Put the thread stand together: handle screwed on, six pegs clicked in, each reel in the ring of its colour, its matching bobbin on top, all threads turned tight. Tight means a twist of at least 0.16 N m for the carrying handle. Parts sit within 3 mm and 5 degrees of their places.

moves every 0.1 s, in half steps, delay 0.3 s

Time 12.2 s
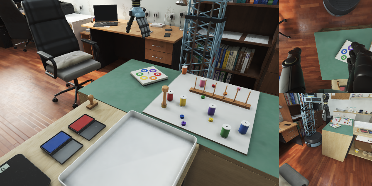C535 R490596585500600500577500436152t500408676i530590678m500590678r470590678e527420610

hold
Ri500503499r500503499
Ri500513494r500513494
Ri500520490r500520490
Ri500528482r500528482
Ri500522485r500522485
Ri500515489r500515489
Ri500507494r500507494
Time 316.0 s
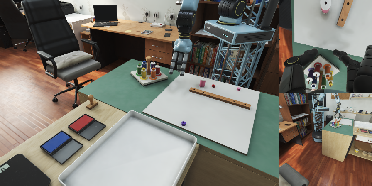C535 R566626498499600499479499402048t500463676i530624657m500534678r470624657e594458552

R623522469500430498500
R619528470500440500500
R608534474500450500500
R583540480500470500500
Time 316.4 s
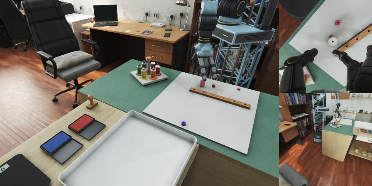C535 R589630492500600500529500404048t500463676i530625656m500534678r470625657e598458546

R553546489500486498500
R527540495
R508528499
R500512500
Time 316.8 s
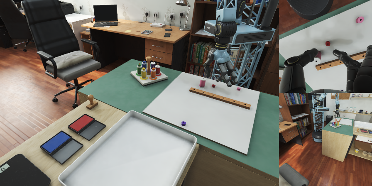C535 R610639487500600500558500418048t500463676i530625657m500535678r470625657e607462530

hold
hold
hold
R500500500
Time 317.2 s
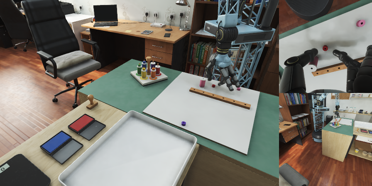C535 R611643487500600500558500418048t500463676i530625657m500535678r470625657e607465526

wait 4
R500508500t500503500m500497500
R500518500t500506500m500493500
R500524500t500510500m500490500
R500522500t500511500m500489500
R502518502t500511500m500488500
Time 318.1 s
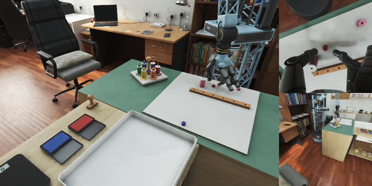C535 R611644487500600500558500418046t500464676i530625657m500533678r470625657e607466525

R500512502t500501500m500499500
R500508500t500502500i500496504m500496499r500496503
R500504500i500500501m500499500r500500499
Rt500504500m500496500r500501499
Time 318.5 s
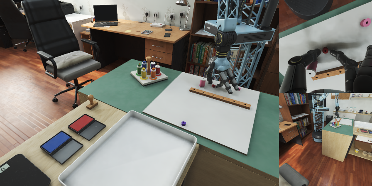C535 R611648487501600500558500418025t500474676i530625657m500522678r470625657e607468521

Rm500496500
Rt500504500m500497500
Rt500501500m500500501
Rt500502499i500500499m500496498r500497502
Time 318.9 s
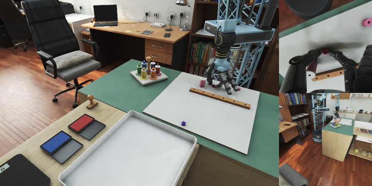C535 R611649487500600500558500418021t500476676i530624658m500519678r470623658e608469520

Ri500497502r500493506
Rt500503499i500496503m500495498r500493506
Ri500498502m500497499r500494505
R500500500r500493505
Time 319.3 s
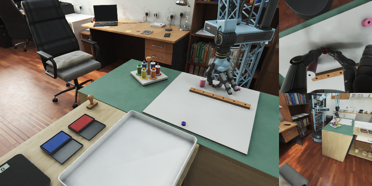C535 R611649487500600500558500418017t500477676i530620661m500517677r470622659e608469520

R500486500i500502498r500493505
R498464502i500501499
R484430507e497450566
R467406516500504500500e507436589
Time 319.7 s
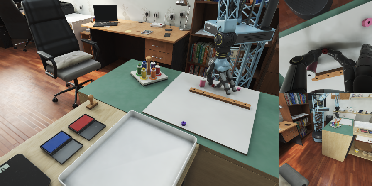C535 R611649487500600500558500418017t500477676i530616664m500517677r470615664e608469520

R436406527500510500500e512436593
R410420537500518500500e510450583
R389444543500524498500e490468571
R380462548500528498500e471486564
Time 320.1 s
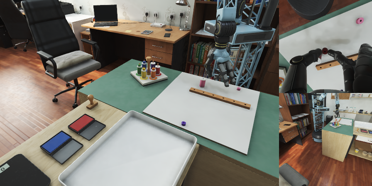C535 R606633489500600500556500417017t500477676i530614666m500517677r470611667e608460533

R375476551502530500500e458498554
R375484553502532500500e456504545
R375490553500532500500e457508537
R375492551500532500500e458510533
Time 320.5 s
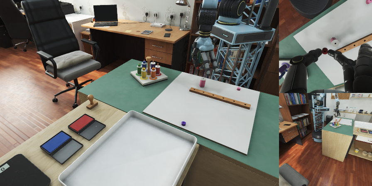C535 R580622500500600500538500408017t500477676i530614666m500517677r470611667e604452552

R377490552502530502500e458512531
R377490552502528502500e458516529
R380494550500526502500
R386498547500522500500
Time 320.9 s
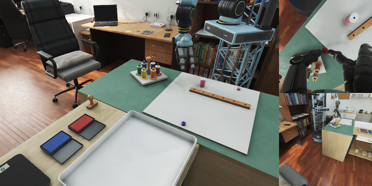C535 R553619511501600500516500401017t500477676i530614666m500517677r470611667e595454560

R404504540500516500500
R427510532502510502500
R458516517
R483518507
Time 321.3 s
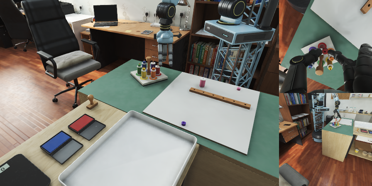C535 R529619521501600500500500400017t500477676i530614666m500517677r470611667e585459566

R496512501500500502500
R500504500
hold
hold
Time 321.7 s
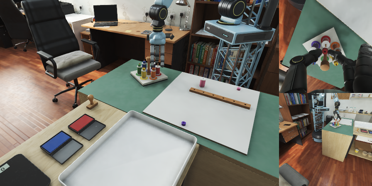C535 R524622523500600500498500400017t500477676i530614666m500517677r470611667e581462566

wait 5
R502500500
R504502499502500498500
R507504497505500497500
R507504495505500497500
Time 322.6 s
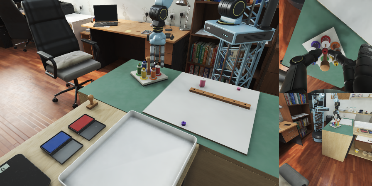C535 R524622523500600500498500400017t500477676i530614666m500517677r470611667e581462565

R507506497504500499500
R506506499
R504508499502500498500
R502506498
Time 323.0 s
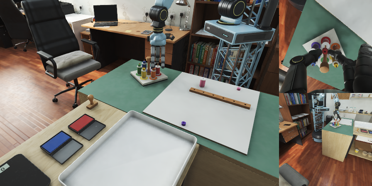C535 R525623522502600503498503400017t500477676i530614666m500517677r470611667e581463563

R500506500
R500506500
R500508500
R500508500
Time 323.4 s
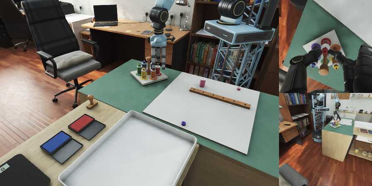C535 R526625522502600504498504400017t500477676i530614666m500517677r470611667e580464562

hold
R502502500
hold
hold
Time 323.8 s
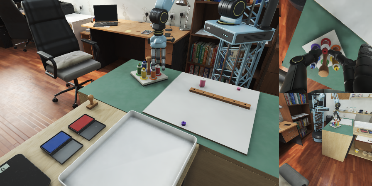C535 R526626522502600504498504400017t500477676i530614666m500517677r470611667e579464562

hold
R500508500
R500518500
R500522500500500502500
R500516500
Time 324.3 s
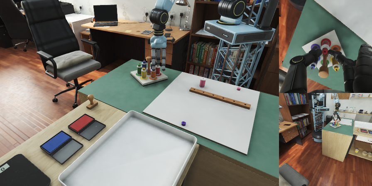C535 R526626522502600504498504400017t500477676i530614666m500517677r470611667e579465561

hold
hold
hold
Rt500502500i500502499m500499500
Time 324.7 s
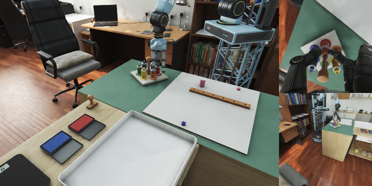C535 R526630522501600504498504400017t500477676i530614666m500517677r470611667e578466560

R500500500500502500500t500501500i500501500m500499500
Rt500499500m500501500
R500500500500500500500
R500498502t500498500m500501500
R500496502t500498500m500502500
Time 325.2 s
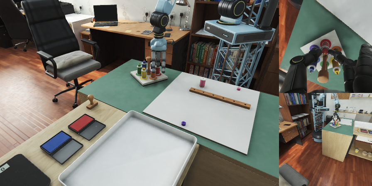C535 R526630522501600504497504400017t500477676i530615666m500518678r470611667e578466560

R500484500t500495500m500505500r500501499
R501468494500498500500t500492500i500506495m500510500r500507495
R505446472500496500500t500489500m500513500r500510493
R510436443500492500500t500490500m500512500r500510492
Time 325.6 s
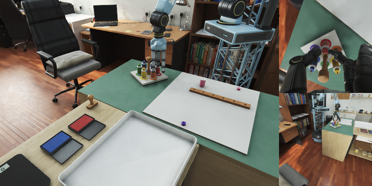C535 R526629522501600504497504400022t500474676i530613667m500520678r470611667e578466560

R518454408500484500500t500494500i500505496r500507494
R524482384500476500500i500505496
R524506372500470500500i500505496
R525518370498464500500i500505496r500502499
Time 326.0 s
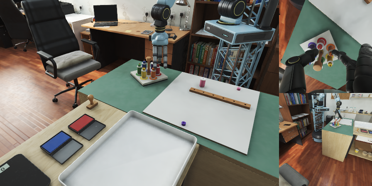C535 R527618514501600504502504400044t500465676i530615665m500532678r470621660e583462561

R526522373498460500500i500505496
R524524374498458500500i500505496
R524524374498456500500i500505496
R524526374496456499500
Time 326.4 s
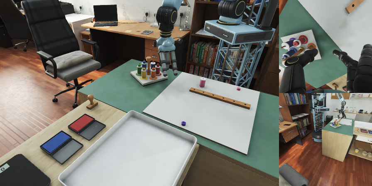C535 R533620487500600504525504403048t500463676i530619662m500534678r470625657e583466550

R526524375496454501500
R526524375496454501500
R524524372496456499500i500502498
R524526374496458499500
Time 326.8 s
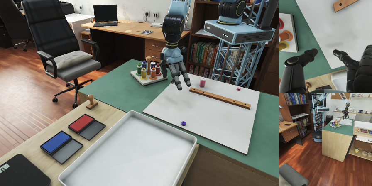C535 R538625461500600503555502416048t500463676i530623658m500534678r470625657e580477536

R524528374496460499500
R526528375498464500500
R523530380498470502500i500503497
R522532388496474501500
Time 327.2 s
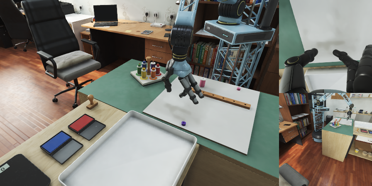C535 R544631430500600501581501441048t500463676i530623659m500535678r470625657e577496519

R517532412496482501500
R511534437498490502500
R506532468498496502500
R502526490
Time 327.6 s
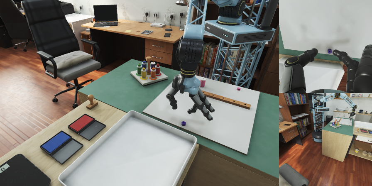C535 R549637407501600501591500458048t500463676i530623659m500535678r470625657e580515505

R500512502
R500502502
hold
hold
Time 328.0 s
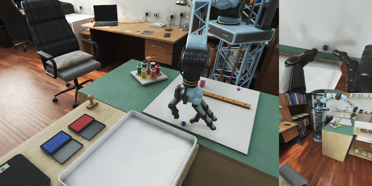C535 R550643403500600500591500459048t500463676i530622659m500535678r470625657e581521501

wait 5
R500508500t500504500i500502498m500497500
R500518500t500507500m500494500
R500522500t500510500m500491500
R502520500t500512500m500489500
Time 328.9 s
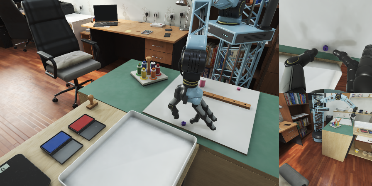C535 R550643403500600500591500459048t500463676i530622659m500535678r470625657e581521501

R502516502t500512500m500489500
R500512502t500501500m500499500
R498506500t500503499i500501499m500496499r500497502
R500504500t500502500i500503497m500499500r500500499
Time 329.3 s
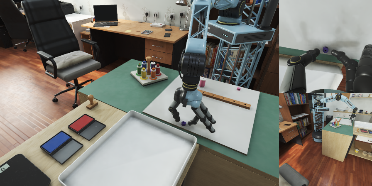C535 R550647403500600500591500459028t500473676i530621660m500525678r470625657e581524500

Rt500505500m500496500r500501499
Rm500497501
Rt500501500m500499500
Rt500502499i500502498m500496499r500497503
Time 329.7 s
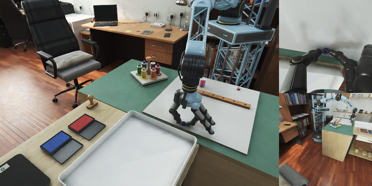C535 R549649403500600500591500459020t500477676i530620661m500521677r470623658e581524500

Ri500499500r500493506
Rt500504499i500499501m500496499r500493506
Ri500499501r500493506
Rr500493505
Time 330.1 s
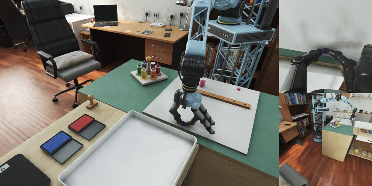C535 R550649403499600500591500459017t500478676i530619662m500519678r470623659e581524500

R500500500
R500486502i500499500r500497502
R498470512r500497502
R490452547
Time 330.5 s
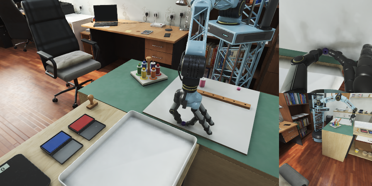C535 R550649403500600500591500459017t500479676i530618663m500519678r470614666e581524500

R481446586i500495503m500496498
R470446613500502498500
R470452623500504498500
R470458627500504498500
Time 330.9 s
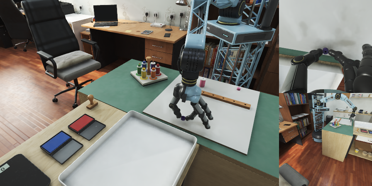C535 R548642409499600500591501459017t500480676i530616664m500519678r470611667e580518504

R469460629502504498500
R467462628502504498500
R469462629502506498500
R469462629
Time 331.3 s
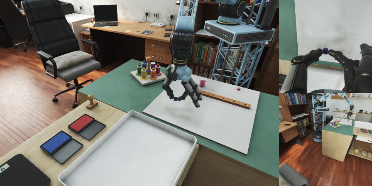C535 R541631438499600499590500457016t500479676i530611667m500519677r470611668e574493526

R469462629502504498500
R469462629502506498500
R469462629
R469462629500504498500
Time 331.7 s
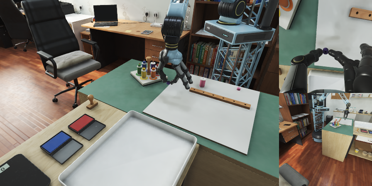C535 R535623465500600499589500454016t500479676i530611667m500519677r470611668e573479544

R468464626500506498500
R468464626
R470462627502504498500
R470462627502504498500
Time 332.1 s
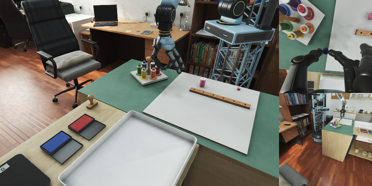C535 R528615492500600499587500451016t500479676i530611667m500519677r470611668e575468563

R468470626502504500500e525468567
R471498619e511482555
R476528601e492502543
R484554568500502498500e474520522
